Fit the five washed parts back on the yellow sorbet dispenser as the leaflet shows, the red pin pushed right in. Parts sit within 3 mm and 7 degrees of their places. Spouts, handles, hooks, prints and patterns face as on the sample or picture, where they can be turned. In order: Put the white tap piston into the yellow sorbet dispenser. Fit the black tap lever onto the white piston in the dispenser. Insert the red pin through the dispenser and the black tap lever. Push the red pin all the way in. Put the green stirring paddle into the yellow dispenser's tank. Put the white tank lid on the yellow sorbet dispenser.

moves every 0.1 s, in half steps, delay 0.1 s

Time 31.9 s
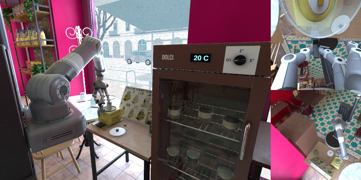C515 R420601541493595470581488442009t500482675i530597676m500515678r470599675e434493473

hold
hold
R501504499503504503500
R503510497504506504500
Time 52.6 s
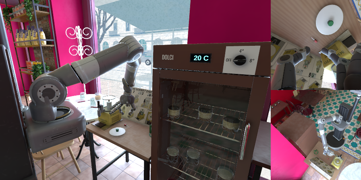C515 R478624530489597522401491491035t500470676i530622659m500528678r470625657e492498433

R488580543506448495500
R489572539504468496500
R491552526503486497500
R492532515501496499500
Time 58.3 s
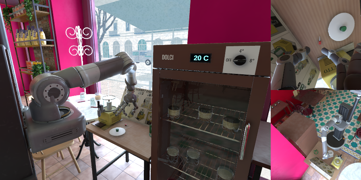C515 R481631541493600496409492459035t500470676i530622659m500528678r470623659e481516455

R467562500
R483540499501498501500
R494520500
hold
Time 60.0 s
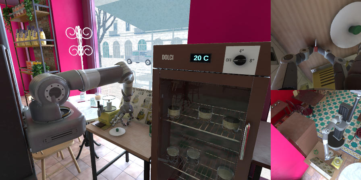C515 R475651541493600497411492455013t500480675i530625657m500516678r470622659e478530460

Rt500504500m500495500
Rt500501499i500499501m500496498r500502498
Rt500505498i500495505m500491496r500499500
R497504497499502501500t500508496i500493506m500486493r500495504
Rt500509497i500493506r500493505
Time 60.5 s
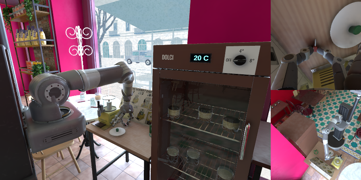C515 R475651541493600497411492455009t500481675i530623658m500513678r470620661e478530460

R499504499t500509497i500492506r500494504
Ri500492506r500496503
Ri500492506
R499502499i500492505r500501499
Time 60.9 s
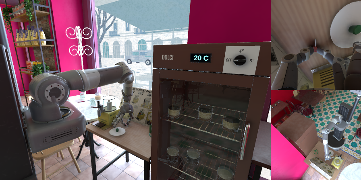C515 R475651541493600496411492455007t500482675i530614666m500512677r470607671e478530460

R499498499i500493505
R499492499
R499484499i500496502
R501478499i500502499
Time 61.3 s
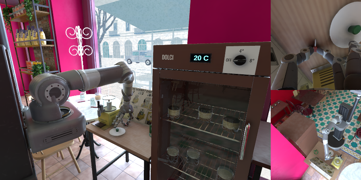C515 R475651541492600496411491455007t500482675i530606671m500512677r470604673e478529460

R503476497i500502498e509490492
R507474493i500499500
R518464481501504499500
R527452470504512496500i500495503
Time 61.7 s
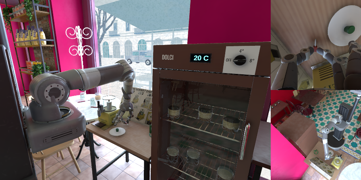C515 R476646540492600496411491455007t500482675i530605672m500512677r470603673e480526458

R532454466506530495500i500495503m500487495
R532462466506548495500
R526472469504562496500
R523476469506570497500
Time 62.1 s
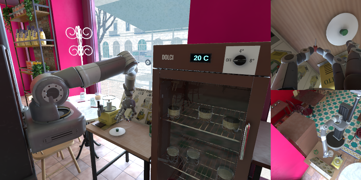C515 R482637534496600502403496476007t500482675i530600675m500512678r470603673e485513450

R521480470506572497500e509458471
R523482469504572499500e507462472
R522488467506574500500e503462476
R523492466506574500500e498464480
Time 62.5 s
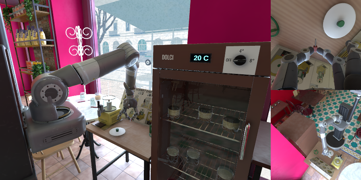C515 R487632527500600507404498529007t500482675i530599675m500512678r470603673e487504443

R520496466504572502500e497470484
R522500464503572503500e495474488
R519506464503574503500e493476493
R517508466503574503500e493482495
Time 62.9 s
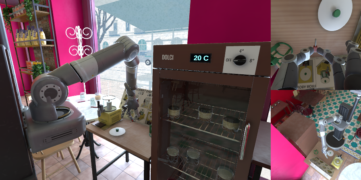C515 R492631520504599510435496575007t500482675i530599675m500512678r470603673e486496439

R517512466501572501500e492486500
R516518467500572503500
R513522470501574504500
R513526472503574503500
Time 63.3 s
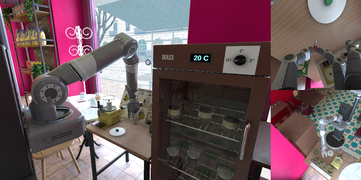C515 R496634512507599508485493599007t500482675i530599675m500512678r470603673e485493439

R513530472503572500500
R513534475503570500500
R510540478503560500500
R508542479503548500500
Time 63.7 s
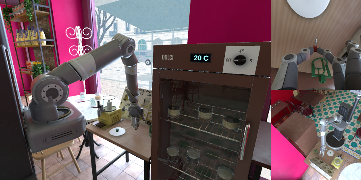C515 R499641506510599505539491592007t500482675i530599675m500512678r470603673e482493443

R506538486500528500500
R502528493500512500500
R500514497
hold
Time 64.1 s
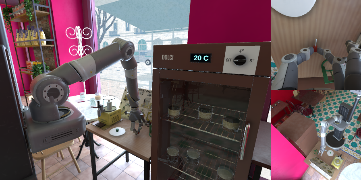C515 R500649503510599503560491579007t500482675i530599675m500512678r470603673e481498447

hold
hold
R500504500
R500508500
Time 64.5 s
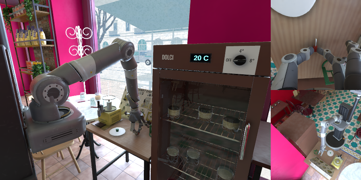C515 R500649503510599504560491579007t500482675i530599675m500512678r470603673e481498447

R500510500499500501500
R500508500
hold
hold
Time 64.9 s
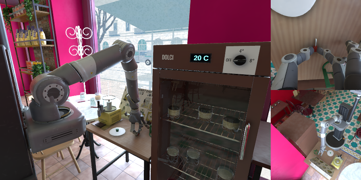C515 R500651503510599503560492579007t500482675i530599675m500512678r470603673e481500448

hold
Rt500504499m500493498r500503499
R500498500t500499500m500499500r500501500
Rt500499500m500501500
R499498501t500497500m500503500r500499501
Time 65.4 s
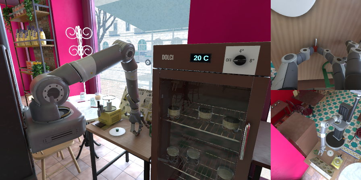C515 R500651503510599503560492579009t500481675i530599675m500513678r470604673e481500448

R491492502t500497499m500504499
R480484505501506501500t500492500i500507496m500510500r500506496
R461476508503520506500t500490500i500514491m500513500r500514490e490480498
R444472510504534507500i500515491m500510500r500514490e484474501
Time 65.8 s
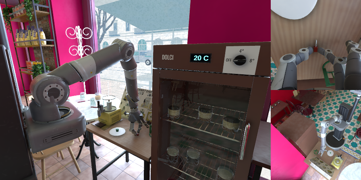C515 R498649503510599503562491578018t500477675i530600674m500518678r470604673e480498448

R441470512505552512500i500514490r500514489
R444472510506564516500i500512490r500509492
R453472507505570517500i500509492r500506494
R459472508503572519500i500506495r500504497
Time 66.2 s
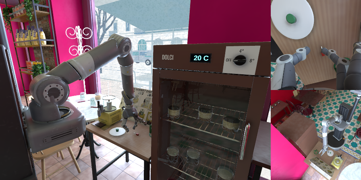C515 R486643506503600505586495550035t500470675i530618663m500528678r470621660e477492448

R461470508502572520500i500504497
R464466505500572518500
R470460505499572520500
R476456503497570521500e507478472
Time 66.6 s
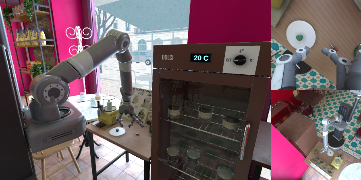C515 R477636507493599508600507497036t500469675i530625657m500528678r470625657e475486446

R490454501495570521500
R500452500493570522500
R509450498492570524500
R517454495490568525500
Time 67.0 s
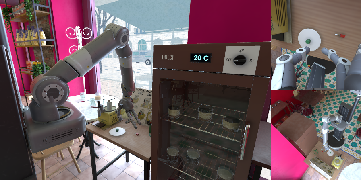C515 R474626508483598511581521445036t500469675i530625657m500528678r470625657e475481440

R529458493489568523500
R535464491486568523500e516494473
R542470490484568525500e520502477
R547480490483566526500
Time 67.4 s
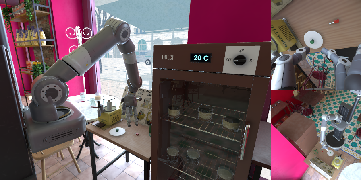C515 R479616507473595515537525410036t500469675i530625657m500528678r470624657e477477434

R549494489482566527500
R550506487479566527500
R552518489479564527500
R553530490479560527500
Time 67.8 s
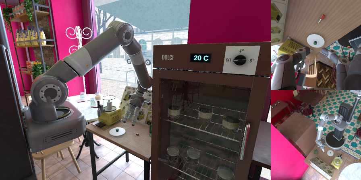C515 R489614504462591518483513402036t500469675i530625657m500528678r470624657e481480432

R552542489482548522500
R547548490485536516500e532556503
R533540492491520508500
R519528494497508503500
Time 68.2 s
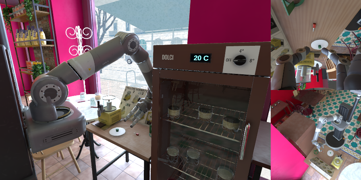C515 R500622502454586521447493416036t500469675i530625657m500528678r470624657e488492434

R509512498
R501504499
hold
hold
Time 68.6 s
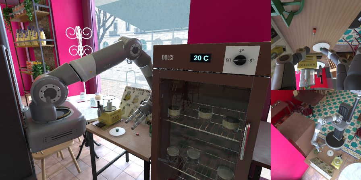C515 R503626501454586522444491418036t500469675i530625657m500528678r470624657e490496434

hold
R500510500e500510500
R500526500e500526500
R500542500e500540500
R500548500e501548501
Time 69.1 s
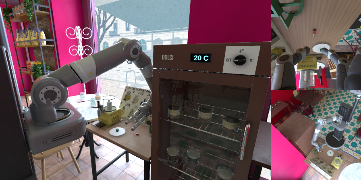C515 R503629501454586522444491418036t500469675i530625657m500528678r470624657e490499434

R500552500e503550500
R500546500e503546500
R500538500e500540500
R500528500e496532498
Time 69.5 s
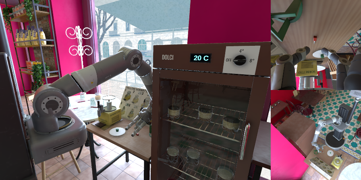C515 R503640501454586522444491417036t500469675i530625657m500528678r470624657e490509434

hold
hold
hold
hold
